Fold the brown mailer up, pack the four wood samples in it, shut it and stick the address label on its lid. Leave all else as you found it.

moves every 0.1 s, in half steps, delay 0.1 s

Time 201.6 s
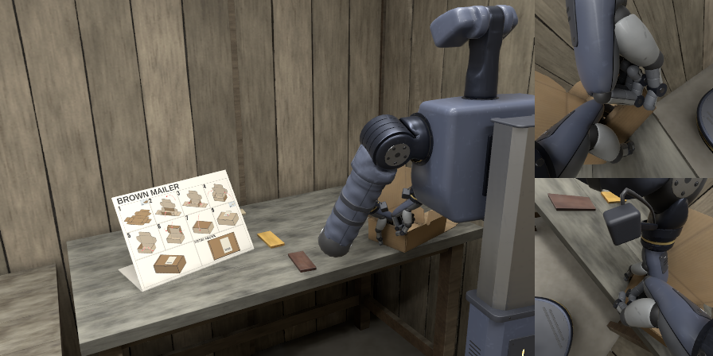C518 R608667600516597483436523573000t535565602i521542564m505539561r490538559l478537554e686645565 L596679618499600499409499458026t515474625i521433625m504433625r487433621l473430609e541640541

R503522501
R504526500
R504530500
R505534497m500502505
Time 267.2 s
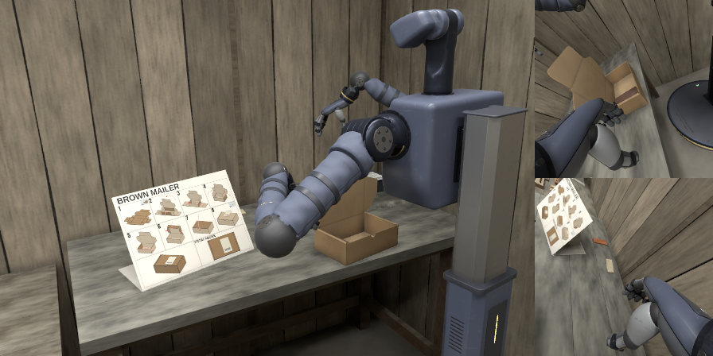C518 R557595686500600500404500529076t515501624i521592626m504592625r487593622l473591609e649582665 L523644573500600500428500431060t515491625i521416626m504416625r488415622l473416611e500607481

R502454499e500454500 L500454500e502456499
R502454499e500454500 L502450499e500454500
R501454502e500454500 L502454499e499456498
R500464500e500460500 L500464500e502460499
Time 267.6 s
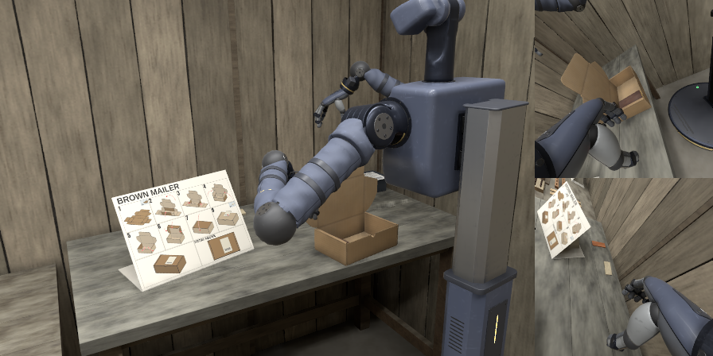C518 R557584686500600500404500529076t515501624i521592626m504592625r487593622l473591609e649571665 L523634573500600500428500431060t515491625i521416626m504416625r488415622l473416611e500597481

R500480500e502476499 L500480500e502474499
R500494500 L500494500
hold
hold
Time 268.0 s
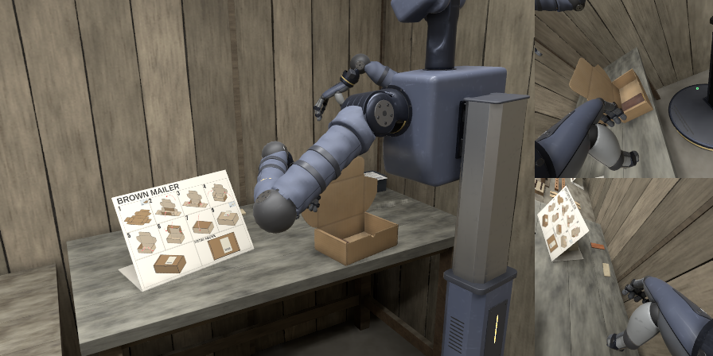C518 R557581686500600500404500529076t515501624i521592626m504592625r487593622l473591609e650568665 L523631573500600500428500431060t515491625i521416626m504416625r488415622l473416611e500594481

hold
hold
B500500502
B501500508
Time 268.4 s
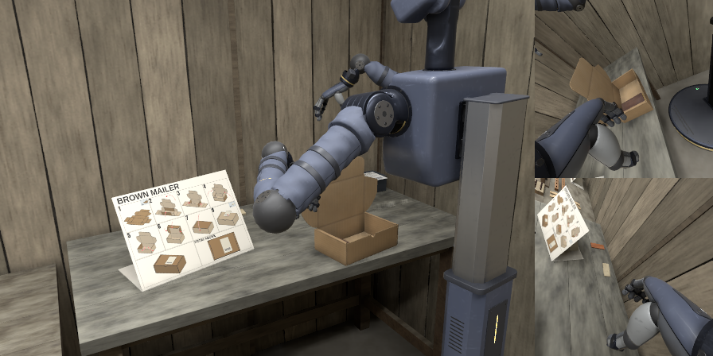C518 R557580686500600500404500529076t515501624i521592626m504592625r487593622l473591609e649568665 L523630573500600500428500431060t515491625i521416626m504416625r488415622l473416611e500594481

B501500517
B502500526
R496500497 B502500534
L498500496 B503500542
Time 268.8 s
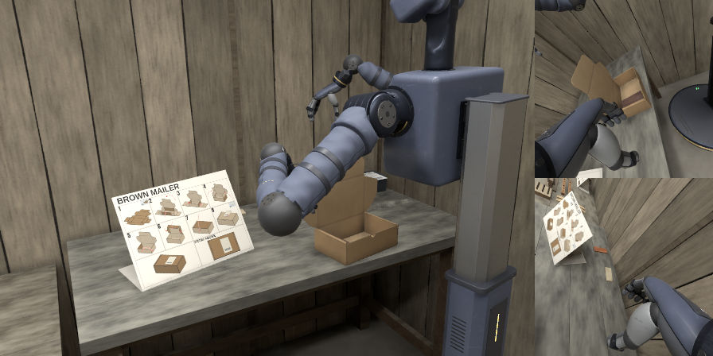C518 R546580682500600500402500522076t515501624i521592626m504592625r487593622l473591609e639568667 L520630567500600500433500425060t515491625i521416626m504416625r488415622l473416611e504594473

B504500549
B504500556
B504500562
R499498498 B505500567
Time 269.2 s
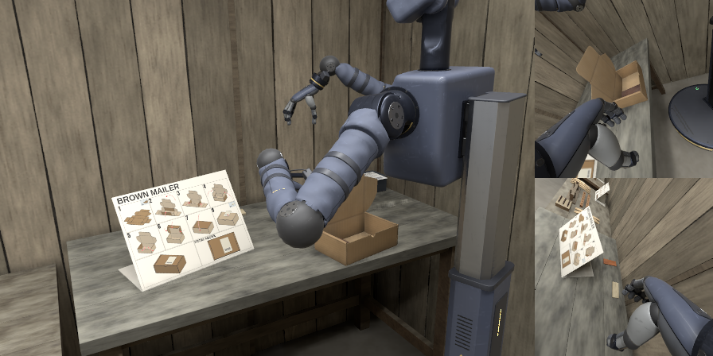C518 R521581669500600500400500505076t515501624i521592626m504592625r487593622l473591609e616568671 L516630552500600500447500415060t515491625i521416626m504416625r488415622l473416611e516593457

R498498496 B505500571
L499500498 B505500575
R499500498500498500500 B506500578
B506500580
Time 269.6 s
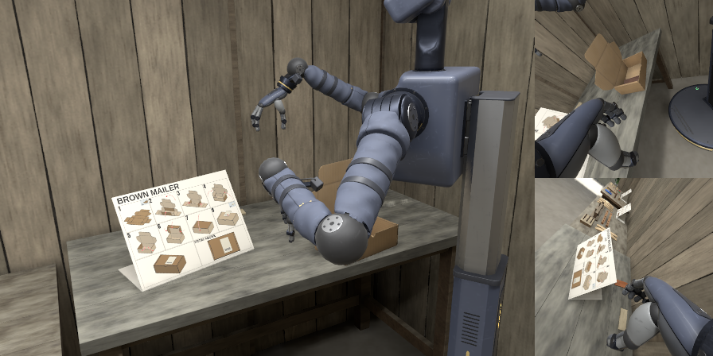C518 R492580646500600500402500482076t515501624i521592626m504592625r487593622l473591609e584568670 L514630530500600500468500405060t515491625i521416626m504416625r488415622l473416611e536593438

B506500581
B506500580
B506500579
B506500578
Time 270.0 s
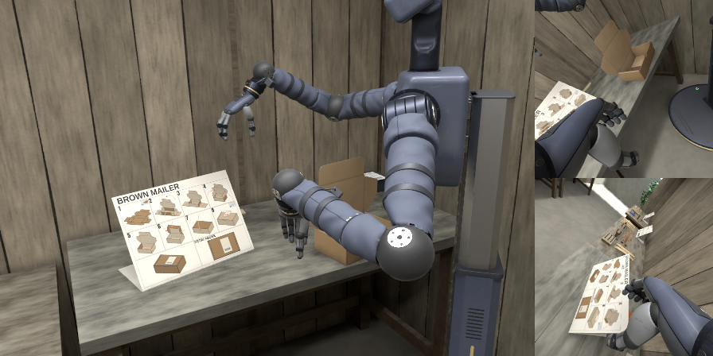C518 R468580615500600500409500458076t515501624i521592626m504592625r487593622l473591609e551568660 L517630508500600500492500400060t515491625i521416626m504416625r488415622l473416611e561593424

B506500575
B505500571
B505500566
B504500560
